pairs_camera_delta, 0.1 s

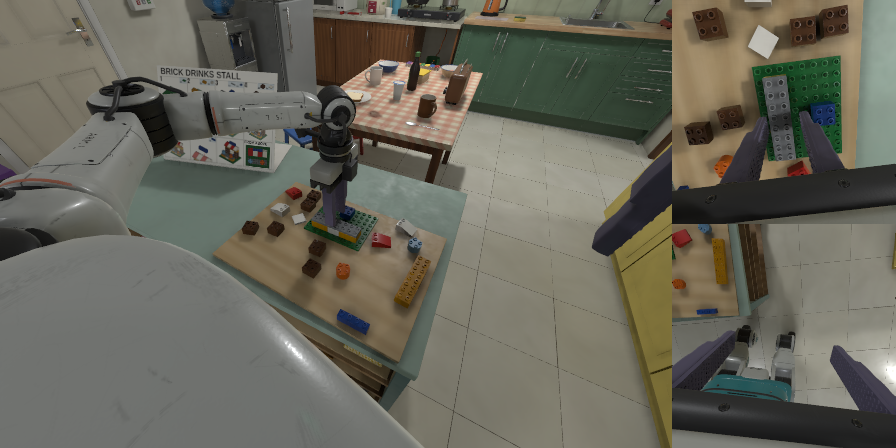R 256 40 160, 0 70 71, 75 47 -46, 128. L -1 -25 649, 0 70 72, 46 -64 62, 43. Base. Head 41 45. Camera 512, 0 -70 -71

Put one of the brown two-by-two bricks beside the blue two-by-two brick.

R: position x=+0 y=+0 z=+0 rotation rx=+0.0 ry=+0.0 rz=+0.0 | L: position x=-22 y=+26 z=-24 rotation rx=-0.5 ry=-0.7 rz=-0.7 | base forward=+0 left=+0 turn_left=+0.0
